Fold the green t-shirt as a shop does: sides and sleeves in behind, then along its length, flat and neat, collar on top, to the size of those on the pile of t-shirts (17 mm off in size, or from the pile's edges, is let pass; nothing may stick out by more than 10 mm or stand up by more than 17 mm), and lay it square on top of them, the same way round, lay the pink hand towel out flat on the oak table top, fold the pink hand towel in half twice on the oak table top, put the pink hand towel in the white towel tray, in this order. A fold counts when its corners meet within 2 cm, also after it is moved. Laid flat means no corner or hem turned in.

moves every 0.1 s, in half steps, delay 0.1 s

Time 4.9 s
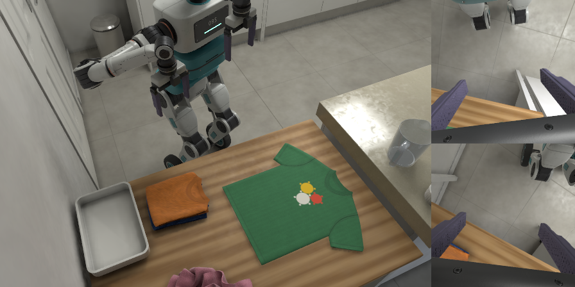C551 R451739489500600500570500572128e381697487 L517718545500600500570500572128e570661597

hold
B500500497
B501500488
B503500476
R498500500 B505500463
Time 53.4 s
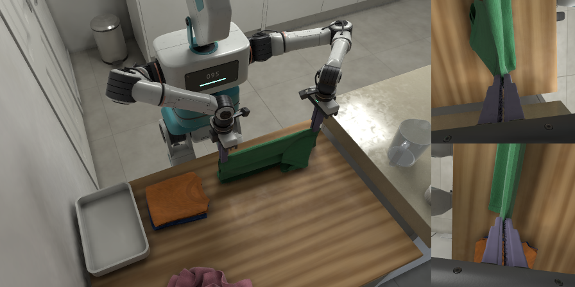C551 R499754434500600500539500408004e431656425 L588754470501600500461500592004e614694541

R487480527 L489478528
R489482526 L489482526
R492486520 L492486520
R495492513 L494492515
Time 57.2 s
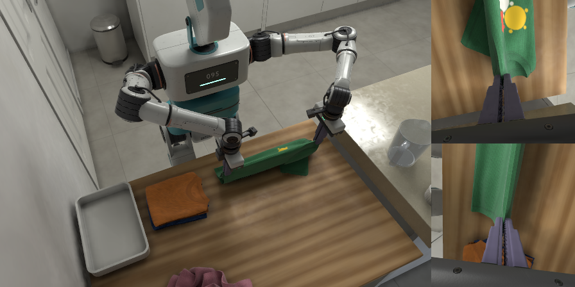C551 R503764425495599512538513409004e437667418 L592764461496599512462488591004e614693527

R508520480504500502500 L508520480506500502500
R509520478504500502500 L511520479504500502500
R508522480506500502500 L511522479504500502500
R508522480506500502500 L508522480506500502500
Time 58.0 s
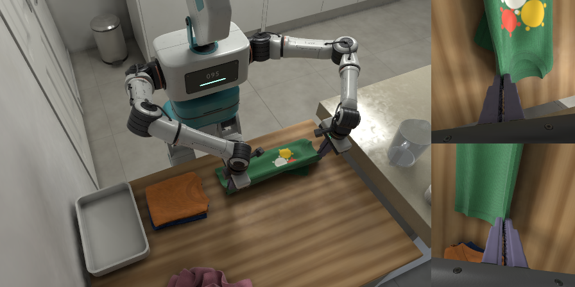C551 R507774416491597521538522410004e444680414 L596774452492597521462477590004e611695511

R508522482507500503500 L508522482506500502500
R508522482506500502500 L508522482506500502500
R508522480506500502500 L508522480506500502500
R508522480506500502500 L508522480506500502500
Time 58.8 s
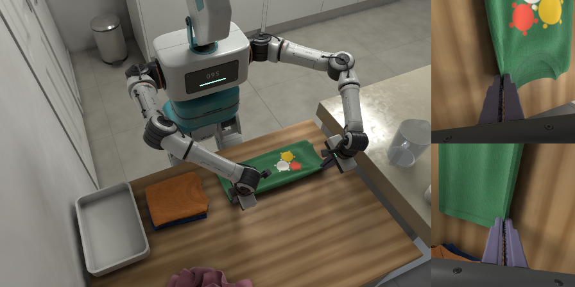C551 R510783408487595530537532413004e452692414 L599783444488595530463468587004e606700497

R505514487502500501500 L505514487502500501500
R503510493 L504510491
L502506494
R501502498 L503502499500500500500
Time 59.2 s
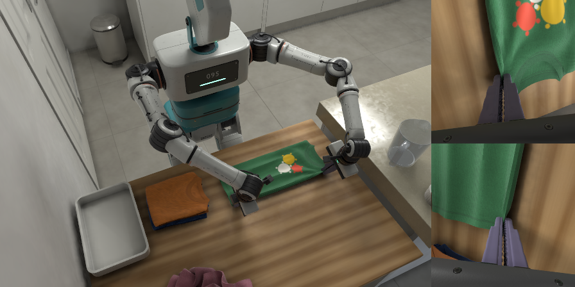C551 R511786405487594531536534413004e456697415 L600786441487594531463466587004e604702493

hold
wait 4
R501500498500500500508 L501500498500500500508
R501500498502500501500
R501498498502500501518 L501498498502500501518
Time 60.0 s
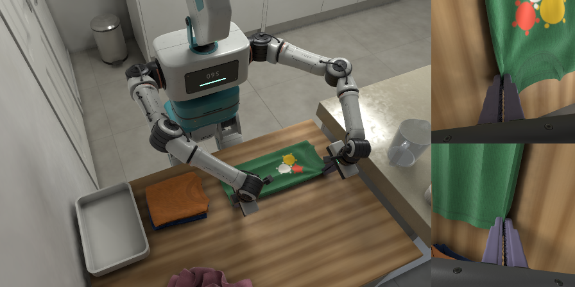C551 R511786405487594531537534413004e456697415 L601786441487594531463466587004e603703492

R501496498 L502496496
R502494496500500500508 L500494496500500500508
R502494496498500499500 L502494496498500499500
R502496496496500498504 L502494496496500498504
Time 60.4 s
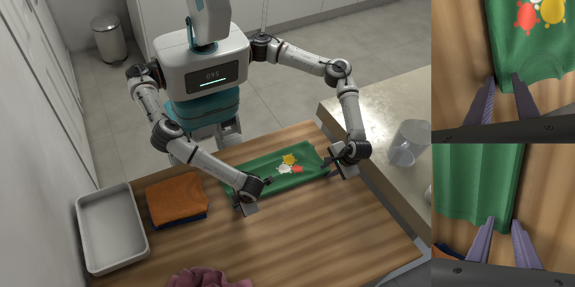C551 R511785405487594532536534413030e457698415 L601785440487594532463466586030e603703491

R502496494494500498500 L502496496494500498500
R502496494 L502496496494500498500
R502494496496500498500 L502496496496500498500
R502494496494500498505 L502494494496500498505
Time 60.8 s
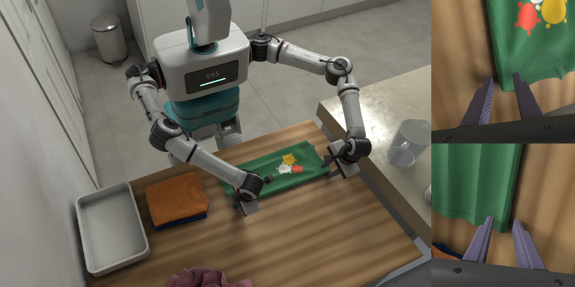C551 R512784404488595529537531413034e456696415 L601784440488595529463469588034e604702493

R500488494494500498500 L502488494494500498500
R503480493494500498506e495476502 L503480493493500497506
R505472493491500496500 L502472490491500496500e507476516
R504468500487502495500 L498468488489498495500
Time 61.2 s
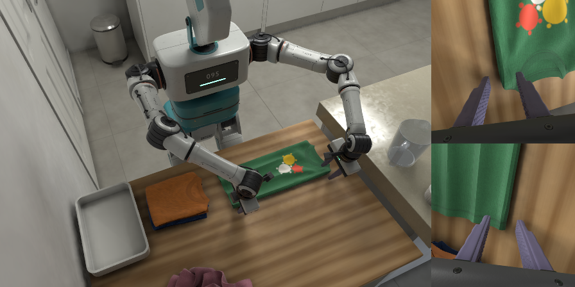C551 R512781402489596525537527411045e454692415 L601781438490596525462473589045e605700495

R505466504486512497500 L496468488492490494500
R505468509488520497500 L492470488496480494500
R505474515490524498500 L489476489498474495500
R502480520492526499503 L485480489498474495503
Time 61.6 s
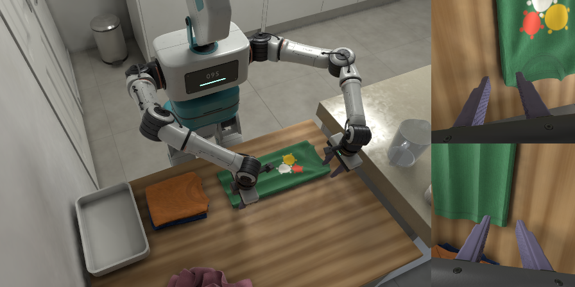C551 R513774403494598516531517406045e450683415 L601775436493598518455480587045e606695497

R503480523492526499500 L485482489498474495500
R505482524490526498500 L485484489498474495500
R503482523490526498500 L483484489496476494500
R503482523490526498500 L483484489496476494500
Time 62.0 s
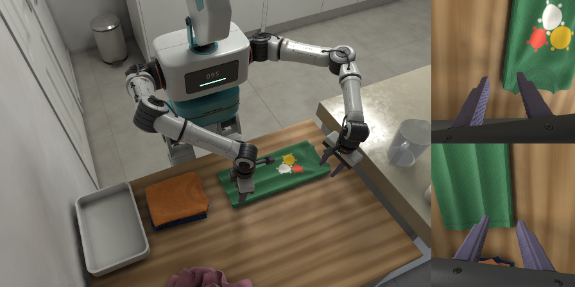C551 R514770408498600510512510401048e447675417 L598771433493599515438484576048e606693497

R503482523490526498500 L484484491498474495500
R503482525492524499500 L484484491498474495500
R503482523492524499503e504462521 L485484489497476497500
R505484519492522499500e508464523 L487486490497480497500
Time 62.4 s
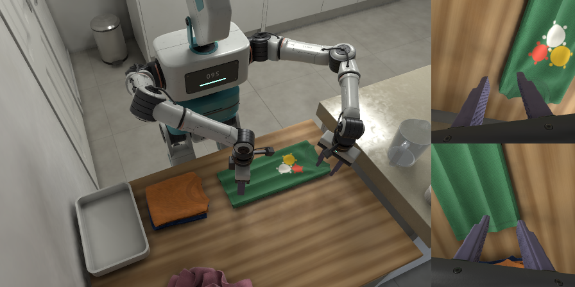C551 R515766413500600502493502400048e447668420 L594767431495599512424489563048e605691497

R503488514494516500500 L490490494499484497500
R502492512496512498500 L493492497499488497500
L494496498
hold
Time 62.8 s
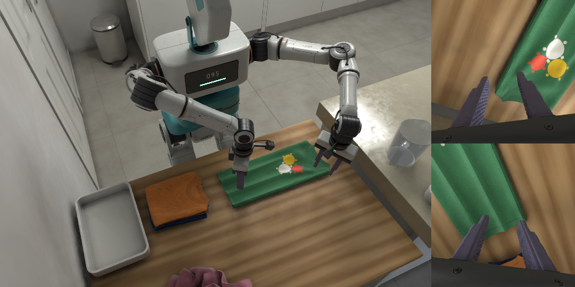C551 R515763416501600497480497402051e448662424 L592765430496599510416491553048e605689497

R500500500
hold
hold
hold
R503502508500506500500 L496500498500494500500
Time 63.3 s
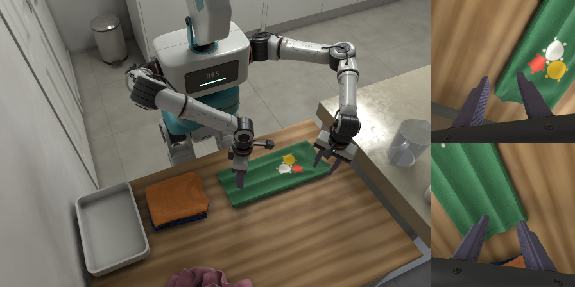C551 R515763417501600497479497402051e448661424 L591764430496599510416492553048e605689497

R508504516498512499500 L488502497501490498503
R516504528497518497500 L478504495501484498500
R519506538497524497500 L474506494501478498500
R523508544497528497500 L471506492501476498500
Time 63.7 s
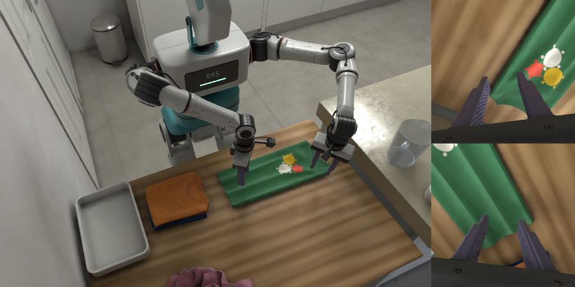C551 R518764421502600496469497405051e450660426 L588765429496599510411492544048e604689496

R524508547498530495500 L467508491501474498500
R524508547498530495500 L465508490501472498500
R523508544497528497500 L469506491499474497500
R514506529499518497500e514506503 L480504496499484497500
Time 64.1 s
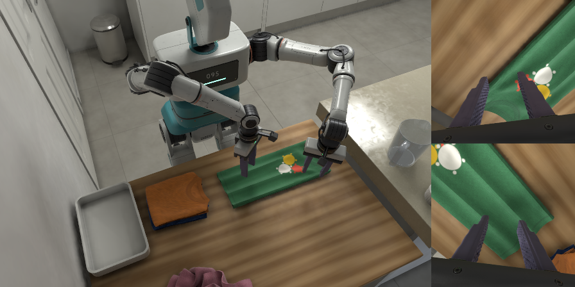C551 R523766431504600493448496414051e457657432 L581767427496599510404494526051e602689493

Re487530469
R500500500e477546451 Le498492499
Re478552450
Re480556455
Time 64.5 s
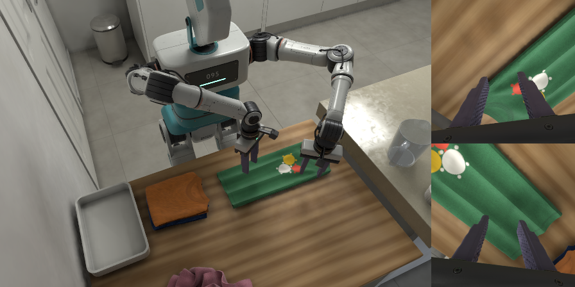C551 R524766434505600492444496417051e457661429 L579767426497600509402495521051e602689492

Re483562458
R506504511498508499500e496552472 L490502498502492501500
R516506530497522497500e519526497 L477504493501482498500
R524508547498530495500 L469506491501476498500
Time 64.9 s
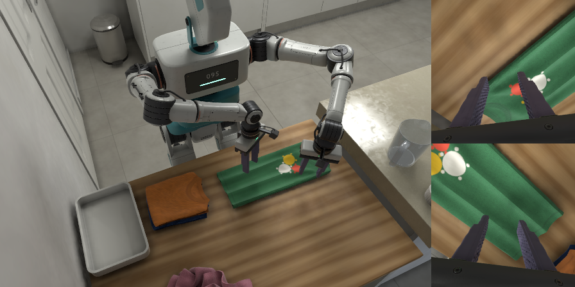C551 R525767436505600491440496420051e454673420 L578767426496599509402494517051e601688492

R525508549497530497500 L466506493501472498500
R526510547497530497500 L464508492499472497500
R527512546498532495500 L464510492500472496500
R519508532498524495500e528512511 L476508496501480498500
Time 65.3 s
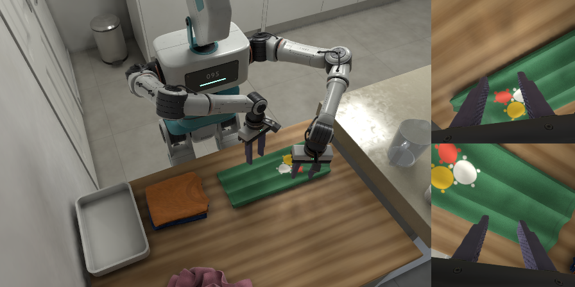C551 R531769446505599488423496436051e462673425 L570769424496600509400497497051e599688488

R509504515e508542486 L487504499500492500500
Re495566470
Re491570470 L501500498
Re491574475
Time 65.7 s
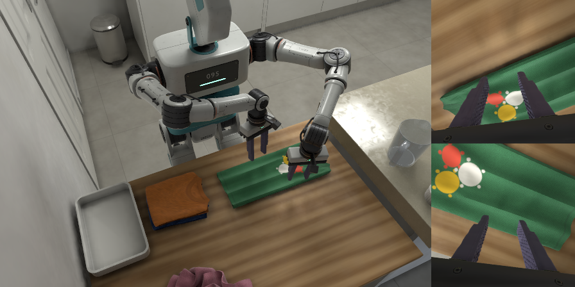C551 R533769449506599487418497442051e466681423 L568770424497600509401497490051e598688487

Re493578480
Re498576488
Re499576493
R503502503500504500500e506568502 L496502500500496500500
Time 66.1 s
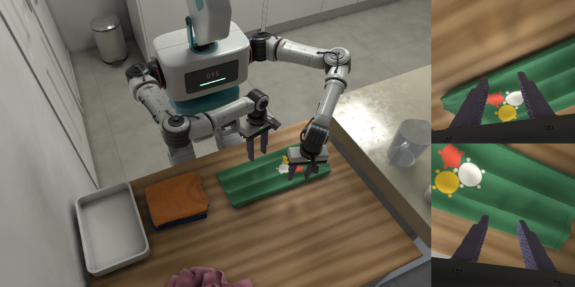C551 R533769449506599487418497442051e464697419 L568770424496600509401497490051e598688486

R517510518498514499500e521542513 L480508501501484498500
R529518529497520497500e536520523 L465518501501476498500
R533526529497522497500e537514526 L461526501501472498500
R533532525500522496500e534520527 L462532502501472498500
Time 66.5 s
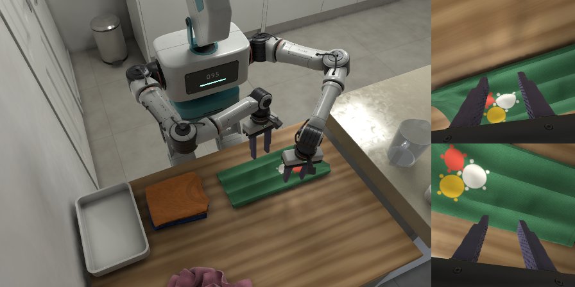C551 R537772453506599485413498451051e468707422 L563772424496600508403498477051e597688485

R528538520500518496500e524522521 L468540504501476498500
R521540513499512497500 L475542503501482498500
R512542507 L484544502
R507540505501502498500 L491540501
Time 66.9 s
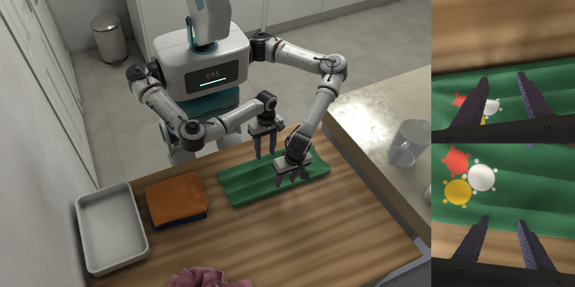C551 R542780457506598484408499462051e474712427 L557781424497600509407500462051e594691481

R504534502 L497532501
R502524501 L500522500
hold
hold
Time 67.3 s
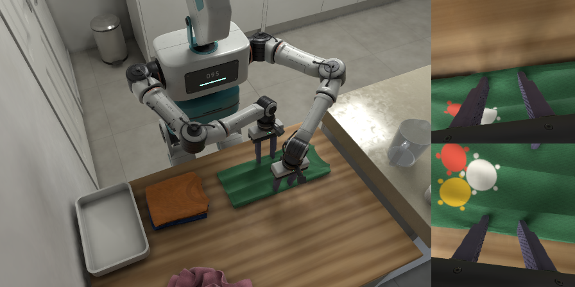C551 R543787457507599484407500462051e475715428 L556787425497600509407500462051e594694480

hold
hold
hold
hold
hold
hold
hold
hold
hold
hold
L500502500
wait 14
R500502500 L500502500
R500504500500500500494 L500504500500500500493
hold
hold
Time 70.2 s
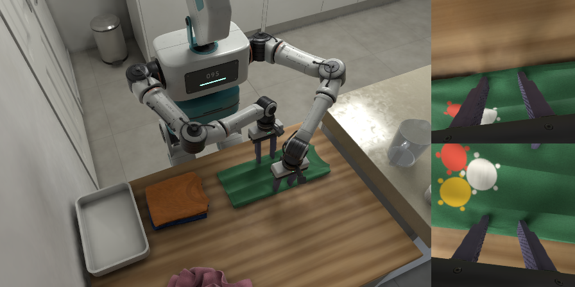C551 R543787457507598484407500462051e475715428 L556787425497600509407500462051e594694480

L500504500500500500504
hold
hold
R500502500500500500493 L500502500500500500493
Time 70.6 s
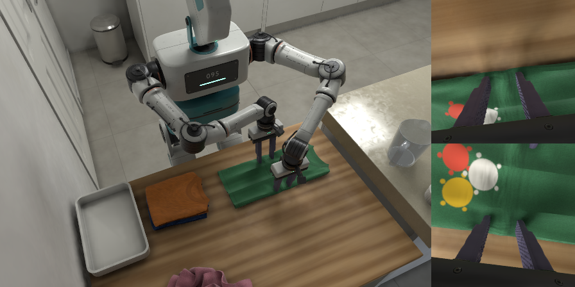C551 R543787457507598484407500462045e475715428 L556787425497600508407500462045e594694480

hold
hold
hold
hold
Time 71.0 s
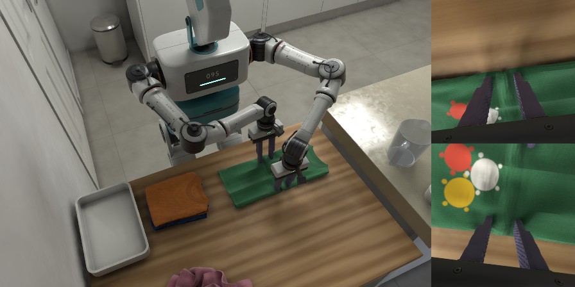C551 R543787457507598484407500462038e475715428 L556787425497600508407500462037e594694480

hold
R501502498500500500492 L502504501500500500493
hold
hold
hold
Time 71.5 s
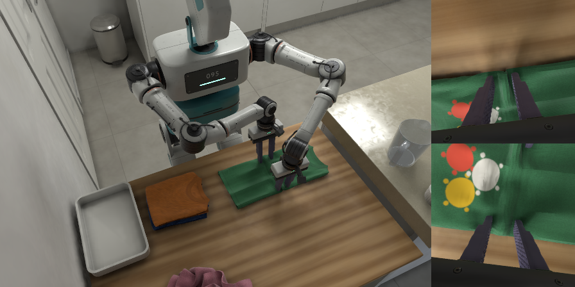C551 R543787457507598484407500462036e475715428 L556787425497600508407500462031e594694480

hold
hold
R498502499500500500494 L500504500502500501493
hold
hold
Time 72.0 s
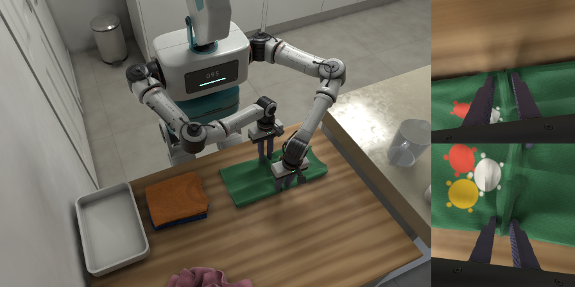C551 R543787457507598484407500462024e475715428 L556787425496600509407500462031e594694480

L502502501500500500504
hold
L500504500
R500502500500500500492 L500504500500500500493
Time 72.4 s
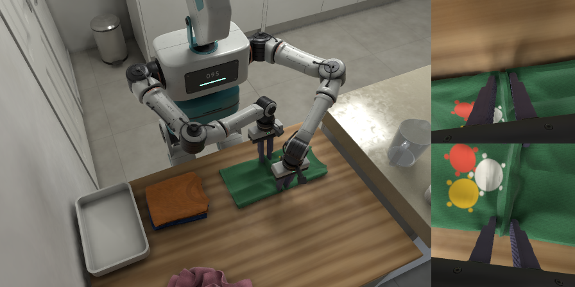C551 R543787457507598484407500462024e475715428 L556787425496600509407500462025e594694480

hold
L500504500500500500492
hold
hold
hold
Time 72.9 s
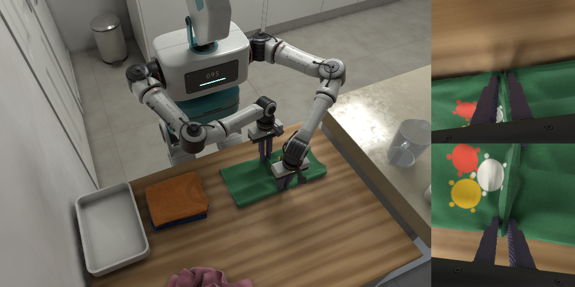C551 R543787457507598484407501462017e475715428 L556787425496600509407500462017e594694480

R501502498501500503495 L500504500500500500494
hold
R500504500500500500500
hold
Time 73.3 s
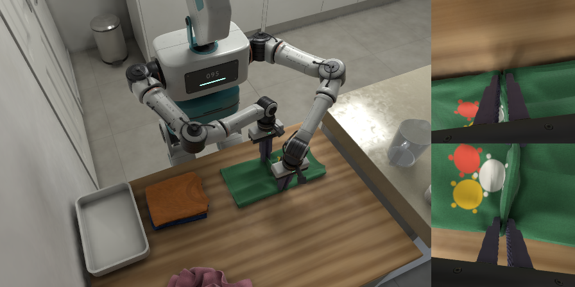C551 R543787457506599484407500462012e475715428 L556787425496600509407500462012e594694480

R500502500500500500494 L500504500500500500494
R500502500500500500494 L502504501500500500494
hold
hold
hold
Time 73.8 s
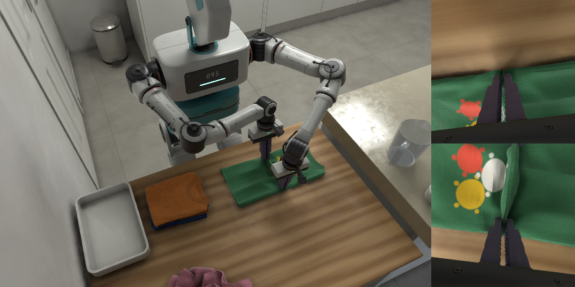C551 R543787457507598484407500462007e475715428 L556787425496600508407500462006e594694480

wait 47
R500496500 L500498500
R500488500 L500490500
R500478500 L501478498
R500470500 L501468498
R499464502 L500462500
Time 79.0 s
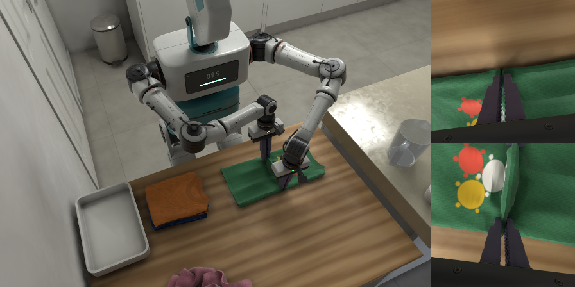C551 R543784457507598484407500462007e475714428 L556785424496600509407500462006e594693480

R501462503 L502462501
R502460501 L502462501
R502460501 L502462501
R502460501 L502460501
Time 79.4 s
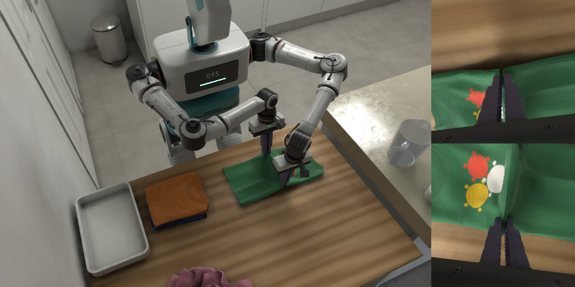C551 R543776457507598484407500462007e475710427 L556777425496600508407500462006e595690482

R501462503 L502460501
R502462501 L502460501
R502462501 L502460501
R502460501 L502462501
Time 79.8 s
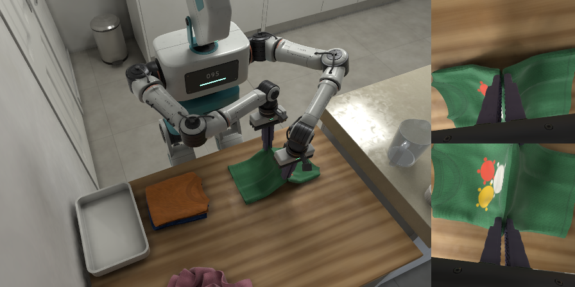C551 R543768458507598484407500462007e476706427 L557768425496600508407500462006e595686483

R502460501e503468503 L502462501e496476505
R502462501e501456503 L502462501
R502462501e499462502 L500460500
R500462500e499472502 L500460500
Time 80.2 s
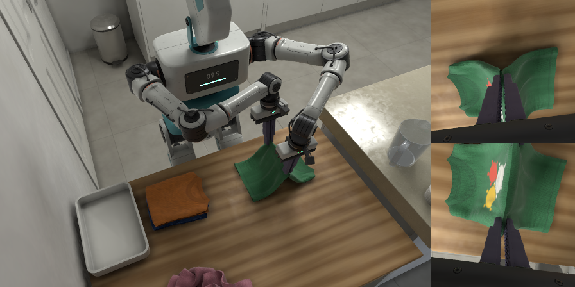C551 R544759458507598484407500462007e476699428 L557759425496600509407500462006e595681485

R500460500e498464504 L500462500
R500460500e498454506 L500462500
R500462500e496462505 L500460500
R500462500e497460507 L500460500
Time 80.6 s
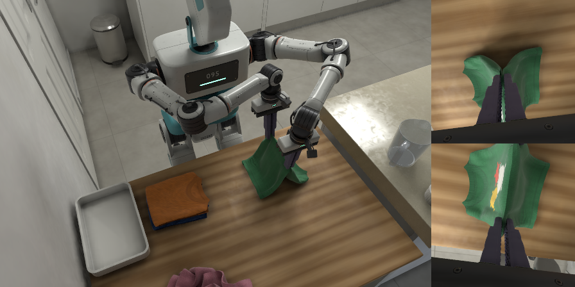C551 R544750458507598484407500462007e476691428 L557751425496600509407500462006e594677486

R501460498e494456508 L500462500
R501460498e496462509 L500462500
R500462500e497472507 L500460500
R500460500e496468509 L500460500
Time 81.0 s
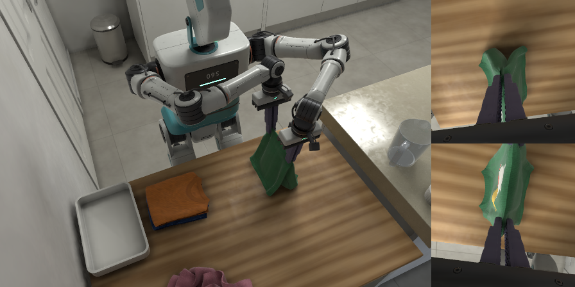C551 R544742458507598484407500462007e475682430 L557742425496600509407500462006e593674487

R500460500e493458512 L499462502
R499464502 L500464500
R500468500 L500466500
R500474500 L500474500
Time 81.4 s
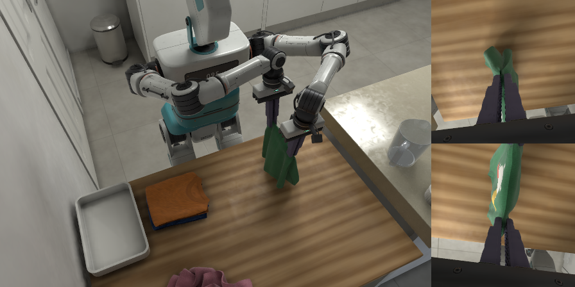C551 R544732458507598484407500462007e474674433 L557733425496600508407500462006e591670487

R500480500 L500480500
R500482504500496500500 L504484506500496500500
R500482506500492500500e495480507 L509482510500492500500
R499480508500488500500e492474508 L514480514500488500500
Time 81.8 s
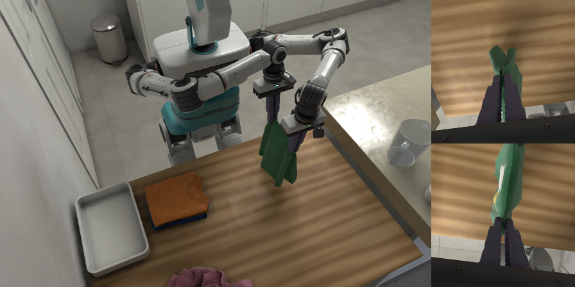C551 R544728458507599484408500461007e474673433 L558729425496600508408500461006e591669488

R498480510500486500500e492476508 L515480517500486500500
R497480512500484500500 L515480521500484500500
R499480513500482500500 L516480524502482501500
R499480513500480500500 L519480527502480501500
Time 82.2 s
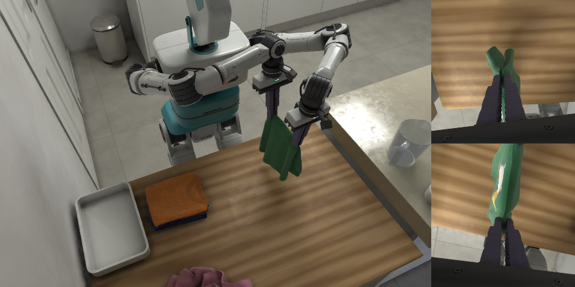C551 R543724460508598485412500452007e472668435 L561724429495600508412500452006e593667492

R499482513500478500500 L521482528501478498500
R498488514500478500500 L522488531501478498500
R498496514500476500500 L521496533500478500500
R498500514500476500500 L523500533500476500500
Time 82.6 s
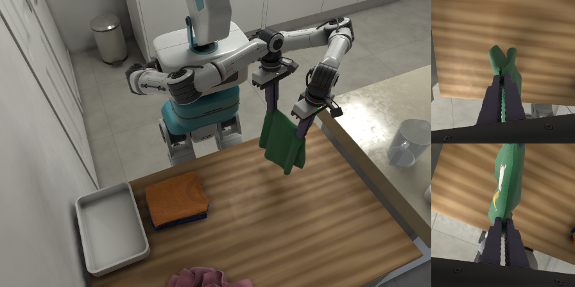C551 R543720463511598486421500439007e472667435 L565721435495600507421500439006e597666499

R500500515500476500500 L522500535500474500500
R501500513500474500500 L521500537502474501500
R501500513500474500500 L521500537502474501500
R502500512500476500500 L520500534500476500500
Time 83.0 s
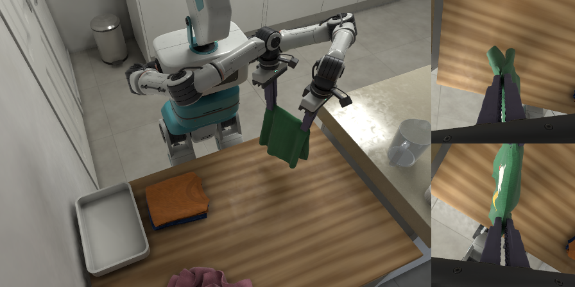C551 R543720466513598489434500425007e472668434 L570721443493600506434500425006e601667508

R502500512500476500500 L518500535500476500500
R502500512500476500500 L518500535502478501500
R504500510500478500500 L517500533502478501500
R505500509500480500500 L516500530501480498500
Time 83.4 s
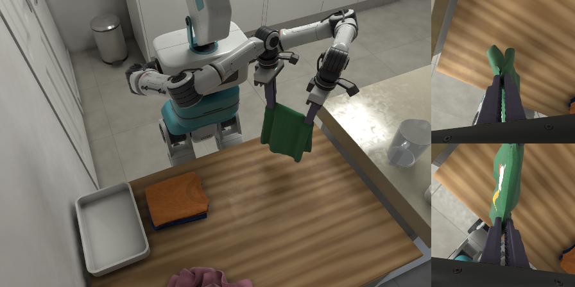C551 R543720469515598491450500413007e472669434 L574721451491600505450500413006e606670518

R503500508500482500500 L514500529501482498500
R501500507500482500500 L511500526500484500500
R503500508500484500500 L510498524500484500500
R504500506500488500500 L509500519502486501500
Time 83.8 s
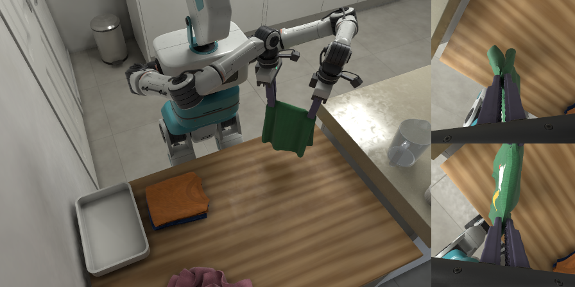C551 R544720471516598493461500408007e473670434 L577721457492600503461500408006e607671523

R503500503500490500500 L507500516502490501500e501500518
R501500503 L503500508
L501498503500498500500
hold
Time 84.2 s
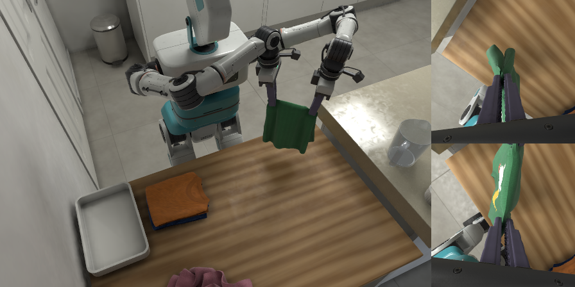C551 R545720472516598494468500405007e473671434 L578721460491600503468500405006e608672527

L500500500
hold
B500500497
B500500490
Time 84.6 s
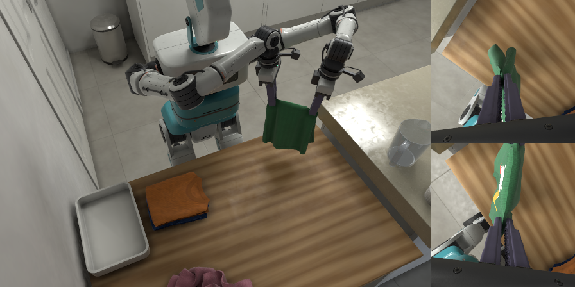C551 R545720472516598494468500405007e473671434 L578721460491600503468500405006e608672527

B500500481
R499500497 B500500470
L498500499 B500500460
B500500451
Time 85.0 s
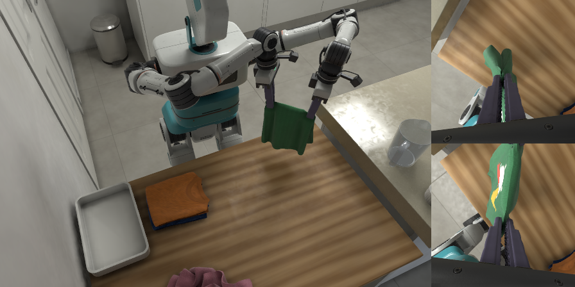C551 R541720467516598493461500408007e465671434 L574721453491600504462500408006e608672515

L499500497 B500500443
B500500436
R498500500 B500500431
B500500426
